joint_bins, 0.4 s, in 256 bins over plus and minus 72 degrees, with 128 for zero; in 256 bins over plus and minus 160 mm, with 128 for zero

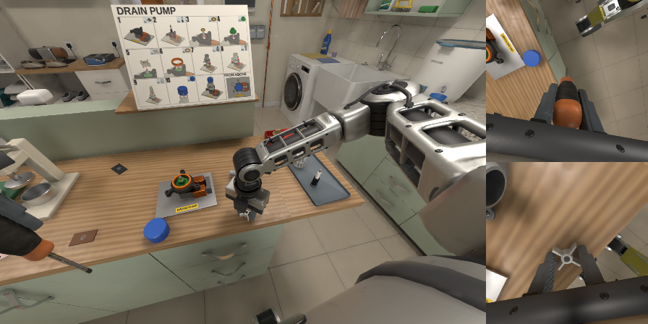R joints 88 37 -114 117 76 -68 132, 350 -125 14, 0 0 -100, -76 -65 0, 34. L joints 112 60 -79 132 -60 104 125, 279 200 287, -2 -1 -100, -74 67 1, 29. Torso joints 457. Base. Head -20 44. Camera 117 -28 475, 68 -25 -69, -34 -94 0

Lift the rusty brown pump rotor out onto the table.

131 129 130 130 132 125 128 78 128 128 128 128 128 128 128 0 128 128 128 128 128 128
